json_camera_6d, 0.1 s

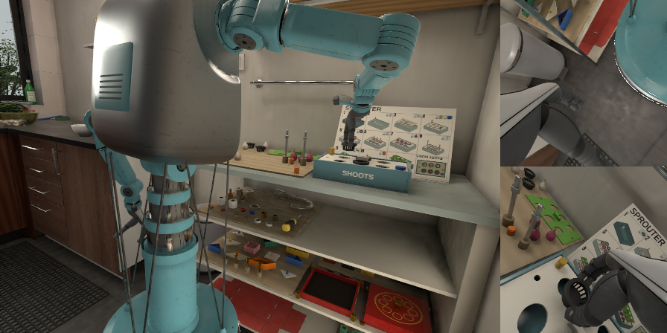R 364 -89 959, -5 97 23, 25 -21 94, 47, tips 15 15 124, 24 77 125, 6 77 125. L -505 301 1090, -50 86 -12, -50 -40 -77, 96, tips 15 12 123, 21 -106 124, 4 -106 125. Base. Camera 1007, 4 -97 -23
{"right": {"position": [0.364, -0.089, 0.959], "rotation": [-0.966, -0.102, 0.238, 0.255, -0.213, 0.943], "gripper": 0.047, "thumb": [0.015, 0.015, 0.124], "index": [0.024, 0.077, 0.125], "middle": [0.006, 0.077, 0.125]}, "left": {"position": [-0.505, 0.301, 1.090], "rotation": [0.708, 0.328, -0.626, -0.498, -0.398, -0.771], "gripper": 0.096, "thumb": [0.015, 0.012, 0.123], "index": [0.021, -0.106, 0.124], "middle": [0.004, -0.106, 0.125]}, "base": [0.000, 0.000, 0.000]}

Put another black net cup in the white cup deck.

{"right": {"position": [0.417, -0.087, 0.945], "rotation": [-0.924, -0.129, 0.359, 0.378, -0.199, 0.904], "gripper": 0.033, "thumb": [0.016, 0.026, 0.123], "index": [0.024, 0.071, 0.125], "middle": [0.006, 0.072, 0.124]}, "left": {"position": [-0.505, 0.301, 1.090], "rotation": [0.708, 0.328, -0.626, -0.498, -0.398, -0.771], "gripper": 0.096, "thumb": [0.015, 0.012, 0.123], "index": [0.021, -0.106, 0.124], "middle": [0.004, -0.106, 0.125]}, "base": [0.000, 0.000, 0.000]}
